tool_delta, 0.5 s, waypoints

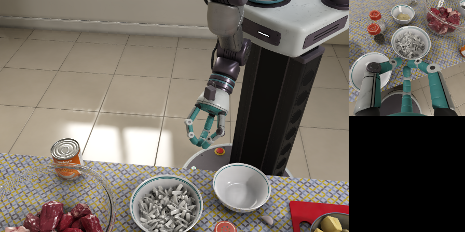R 56 576 556, -36 61 -70, -69 34 64, 9, tips 0 -18 120, 7 4 118, -7 4 118. Camera 1462, 0 67 75, 100 0 0

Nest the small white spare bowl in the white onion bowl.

R433490511507493501517t500497503i510506505m489506505
